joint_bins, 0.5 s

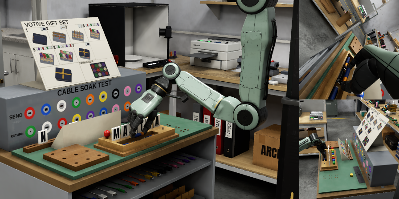R joints 2 -6 121 34 -90 -81, 482 97 74, 34 -6 -94, 18 98 0, 28, tips 19 22 149, 20 85 150, 8 54 76, -14 51 68. Torso joints 727. Base. Camera -462 1568 627, 51 -83 -24, -85 -52 1

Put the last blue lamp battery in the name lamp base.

128 127 124 128 132 125 29 128 128 128 128 128 128 128 128 128 128 128 128 128 128 128 128
